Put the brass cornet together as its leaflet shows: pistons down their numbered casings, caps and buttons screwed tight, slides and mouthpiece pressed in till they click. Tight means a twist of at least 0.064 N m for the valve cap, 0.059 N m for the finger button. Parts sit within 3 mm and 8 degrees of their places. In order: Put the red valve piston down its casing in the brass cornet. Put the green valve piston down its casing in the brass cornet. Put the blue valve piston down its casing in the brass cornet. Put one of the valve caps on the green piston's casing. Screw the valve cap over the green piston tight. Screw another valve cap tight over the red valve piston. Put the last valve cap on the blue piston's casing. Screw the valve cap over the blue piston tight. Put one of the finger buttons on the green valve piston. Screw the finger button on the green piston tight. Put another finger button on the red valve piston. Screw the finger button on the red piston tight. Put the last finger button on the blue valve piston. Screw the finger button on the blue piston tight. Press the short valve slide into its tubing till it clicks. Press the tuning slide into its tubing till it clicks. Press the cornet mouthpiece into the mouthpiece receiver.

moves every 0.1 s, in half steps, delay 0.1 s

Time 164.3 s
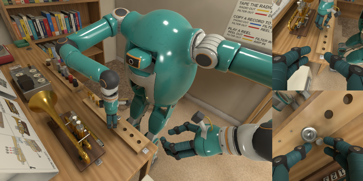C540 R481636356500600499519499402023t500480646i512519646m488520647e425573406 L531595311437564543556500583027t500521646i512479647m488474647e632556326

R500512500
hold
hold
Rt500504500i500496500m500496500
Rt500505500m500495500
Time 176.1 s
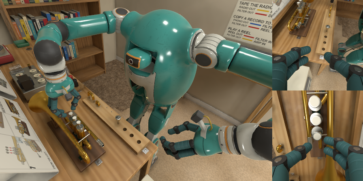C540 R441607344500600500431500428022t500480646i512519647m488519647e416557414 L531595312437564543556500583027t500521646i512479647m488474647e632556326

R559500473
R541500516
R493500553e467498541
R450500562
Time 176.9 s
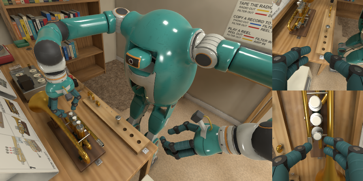C540 R441607344500600500431500428022t500480646i512519647m488519647e416557414 L531595312437564543556500583027t500521646i512479647m488474647e632556326

R560500475
R541500516
R492502551
R454500561500498500500i500499500
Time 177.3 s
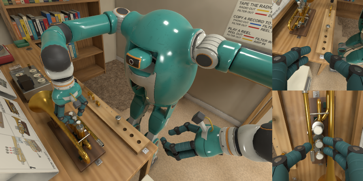C540 R451607339500600501431500428022t500480646i512519647m488519647e421557407 L531595311437564543556500583027t500521646i512479647m488474647e632556326

R465504532502490500500i500494499
R496500484502482500500
R512500472502478500500i500493498
R507500486502478500500i500494498e507490488
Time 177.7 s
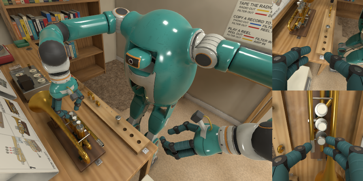C540 R446607344500600500436500423023t500480646i512521648m488519647e417558412 L531595312437564543556500583027t500521646i512479647m488474647e632556326

R500500498500486500500i500499499
Ri500501500
hold
hold
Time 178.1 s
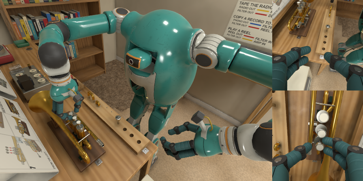C540 R447607342500600500445500417021t500480646i512517646m488519647e418556411 L531595311437564543556500583027t500521646i512479647m488474647e632556326

Rt500504500i500497501m500496500
Rt500505500m500495500
Rt500505500i500496500m500495500
Rt500505500i500494500m500495500
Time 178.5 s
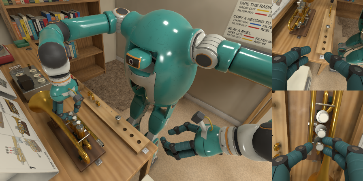C540 R447607342500600500444500417016t500483646i512517647m488516647e418556411 L531595311437564543556500583027t500521646i512479647m488474647e632556326

Rt500505500i500494500m500495500
Rt500505500i500495500m500499500
Rt500501500i500499500m500499500
Rt500506497i500495498m500494498
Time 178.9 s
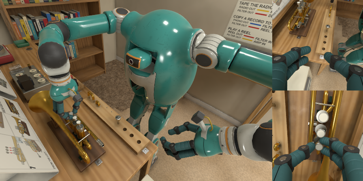C540 R447607342500600500444500417008t500487646i512512647m488514647e418556411 L531595311437564543556500583027t500521646i512479647m488474647e632556326

Rt500511495i500491496m500489496
Rt500511495
R500500500500502500500t500511495i500491496
R500500500500516500500
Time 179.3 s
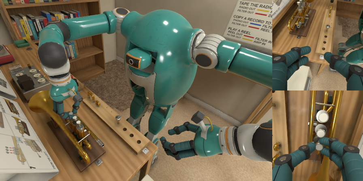C540 R447607342500600500444500417006t500488645i512511647m488512647e418556411 L531595311437564543556500583027t500521646i512479647m488474647e632556326

R500500500500530500500
R502500500500536500500i500492497
R502500500500538500500
R502500500500538500500
